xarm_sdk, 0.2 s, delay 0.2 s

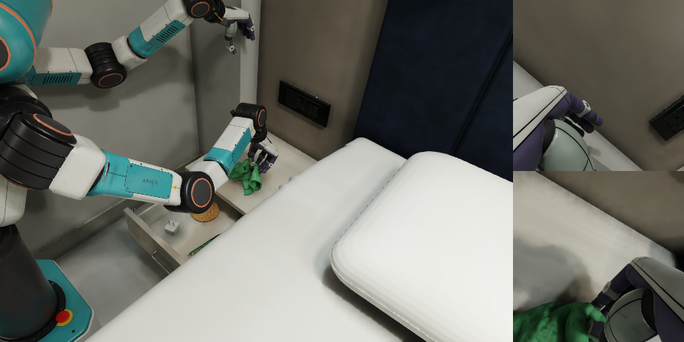R 733 -153 171, -33 10 -94, 90 -27 -34, 3, tips 16 37 123, 21 56 121, 4 55 123, -12 49 119, -28 52 106. L 820 0 512, 26 0 -97, -97 0 -26, 60, tips 15 -10 122, 21 -85 123, 4 -85 123, -12 -86 120, -27 -87 105. Camera 28 -778 1035, 55 48 -69, 69 -73 4
right.set_servo_cartesian([732.8, -153.2, 170.8, -159.9, -0.1, 73.2])
right.set_gripper_position(32)
right.move_thumb(16.4, 37.1, 122.7)
right.move_index(21.0, 56.3, 121.5)
right.move_middle(3.5, 54.9, 122.6)
right.move_ring(-12.3, 49.5, 119.3)
right.move_little(-28.0, 52.2, 106.2)
left.set_servo_cartesian([819.5, -0.3, 511.5, -165.0, -0.1, -90.0])
left.set_gripper_position(549)
left.move_thumb(15.0, -10.1, 122.2)
left.move_index(20.9, -85.2, 122.9)
left.move_middle(3.9, -85.2, 123.0)
left.move_ring(-12.4, -85.6, 119.8)
left.move_little(-27.5, -86.6, 105.1)

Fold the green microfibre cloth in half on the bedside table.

right.set_servo_cartesian([736.2, -154.1, 168.0, -160.2, -0.1, 73.1])
right.set_gripper_position(0)
right.move_thumb(16.9, 52.4, 116.4)
right.move_index(20.2, 49.1, 118.7)
right.move_middle(4.3, 52.1, 121.9)
right.move_little(-27.9, 52.3, 106.2)
left.set_servo_cartesian([819.5, -0.4, 511.6, -165.1, -0.1, -90.0])
left.set_gripper_position(551)
left.move_thumb(15.0, -9.4, 122.0)
left.move_index(20.9, -84.9, 122.6)
left.move_middle(3.9, -85.4, 123.0)
left.move_ring(-12.6, -86.0, 119.9)
left.move_little(-27.6, -86.1, 105.3)
